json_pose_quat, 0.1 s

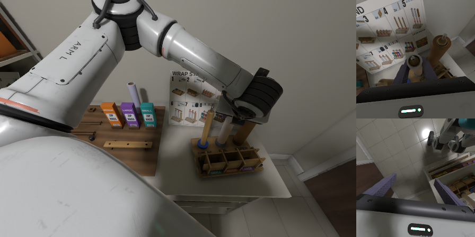R 340 -390 312, 0 0 -100, 0 100 0, 128. L 539 58 195, 62 12 -77, 19 -98 0, 39. Base. Head 34 45. Camera 137 45 526, 59 39 -71, 56 -83 0
{"right": {"position": [0.340, -0.390, 0.312], "rotation": [0.000, 0.000, 1.000, 0.000], "gripper": 0.128}, "left": {"position": [0.539, 0.058, 0.195], "rotation": [0.034, -0.937, -0.088, -0.337], "gripper": 0.039}, "base": [0.000, 0.000, 0.000], "head": [0.593, 0.786]}

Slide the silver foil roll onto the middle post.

{"right": {"position": [0.340, -0.390, 0.311]}, "left": {"position": [0.539, 0.058, 0.188], "rotation": [0.033, -0.937, -0.088, -0.336], "gripper": 0.037}}
